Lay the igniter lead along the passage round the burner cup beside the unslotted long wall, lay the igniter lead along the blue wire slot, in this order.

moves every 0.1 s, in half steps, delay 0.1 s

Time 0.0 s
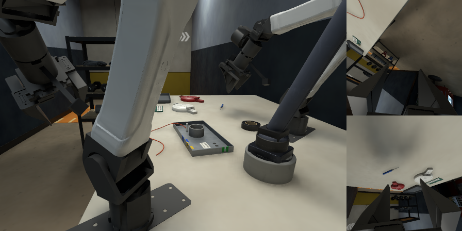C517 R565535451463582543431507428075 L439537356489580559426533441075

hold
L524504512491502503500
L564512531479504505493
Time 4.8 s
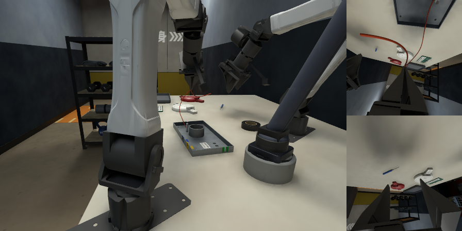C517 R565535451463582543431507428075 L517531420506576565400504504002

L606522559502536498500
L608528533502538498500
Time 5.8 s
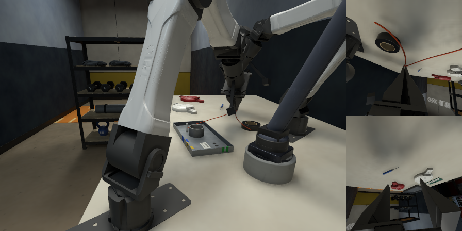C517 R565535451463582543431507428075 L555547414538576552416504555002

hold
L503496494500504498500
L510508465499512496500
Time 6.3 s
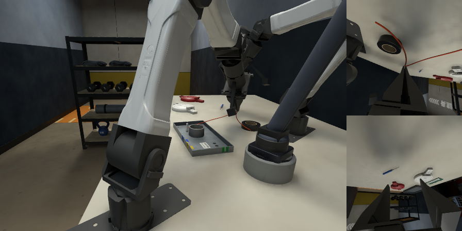C517 R565535451463582543431507428075 L556548411540576550418506557002

L515520399495528493500
L508516396493528493500
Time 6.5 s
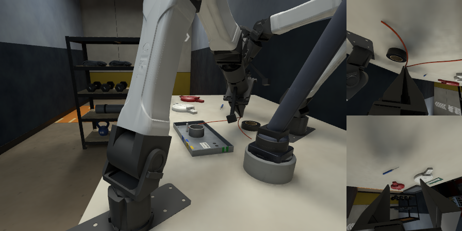C517 R565535451463582543431507428075 L557552400547577543425509565002

L498512392491528492500
L482508391491528494500
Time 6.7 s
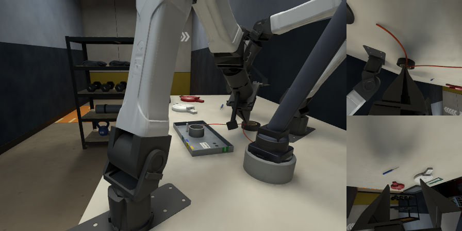C517 R565535451463582543431507428075 L558554389552577537432512572002

L467504393490528496500
L452502399490520496500
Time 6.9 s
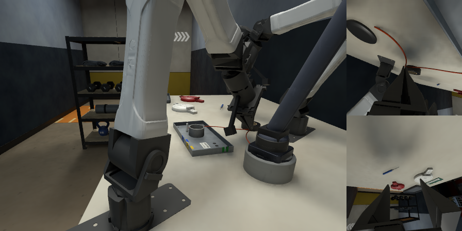C517 R565535451463582543431507428075 L555555379557577529439516578002

L439502404490512498500
L428500409490504500500
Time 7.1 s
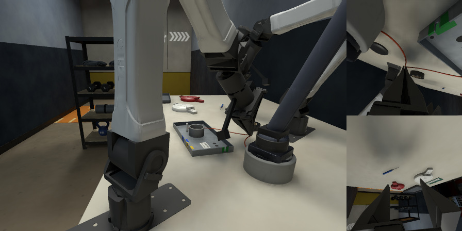C517 R565535451463582543431507428075 L550555370559577523444519580002

L416496423491500503500
L405496439495496503500
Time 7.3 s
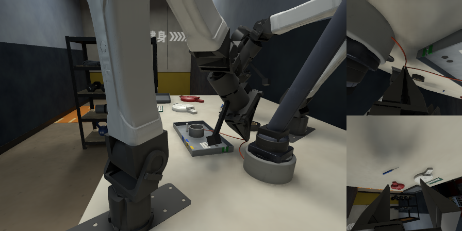C517 R565535451463582543431507428075 L543555362559578520445521581002

L397498452497496504500
L390498467499496504500
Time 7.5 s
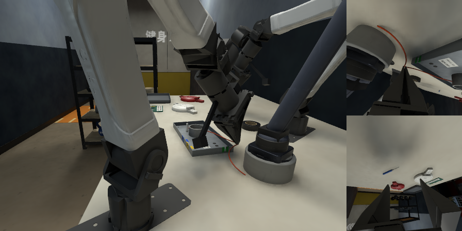C517 R565535451463582543431507428075 L533555357557579521443520580002

L389496483502496502500
L394496500504498503500
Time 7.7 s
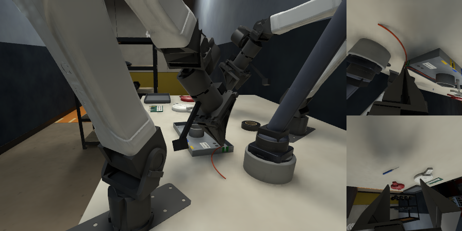C517 R565535451463582543431507428075 L525554355556580522442519580002

L402498514508498501500
L415502524508494499500
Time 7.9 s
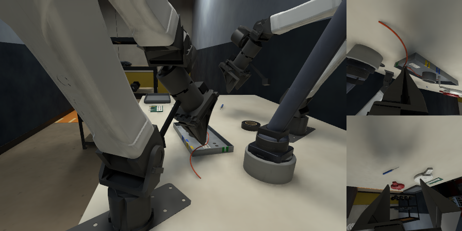C517 R565535451463582543431507428075 L512554356554580525441516579002

L429504535511492496500
L446514533507492495500
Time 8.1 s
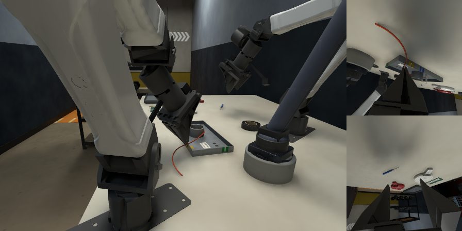C517 R565535451463582543431507428075 L503554359553580529439513578002

L454524531505492497500
L463526526503494496500
